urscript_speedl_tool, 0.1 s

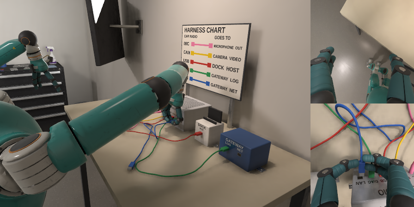R 68 385 897, -12 99 6, -53 -12 84, 7, tips 0 -15 130, 12 7 130, -12 12 131. L -520 267 1054, 12 97 23, 89 0 -46, 126, tips 0 75 145, 12 -74 147, -12 -74 147. Base. Camera 432, 0 31 95, 100 0 0

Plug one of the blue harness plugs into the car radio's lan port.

speedl(in_tool([-0.022, -0.013, -0.002, 0.04, -0.02, -0.01]), a=5) # right
rq_move(255) # right
set_thumb([0.000, 0.000, 0.000]) # right
set_index([0.000, 0.000, 0.000]) # right
set_middle([0.000, 0.000, 0.000]) # right
speedl(in_tool([0.000, 0.000, 0.000, 0.00, 0.00, 0.00]), a=5) # left
rq_move(0) # left
set_thumb([0.000, 0.000, 0.000]) # left
set_index([0.000, 0.000, 0.000]) # left
set_middle([0.000, 0.000, 0.000]) # left
set_base([0.000, 0.000, 0.00])
